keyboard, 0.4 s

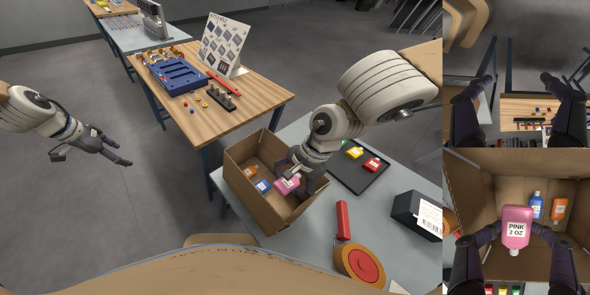R 196 414 185, -5 100 -5, -56 1 83, 40, tips 0 -29 146, 0 28 146. L -330 401 283, 19 95 24, -71 -3 70, 80, tips 0 48 146, 0 -48 147. Base. Head 0 52. Camera 590, 0 79 61, 100 0 0

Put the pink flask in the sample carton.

R> a1 f106 x15
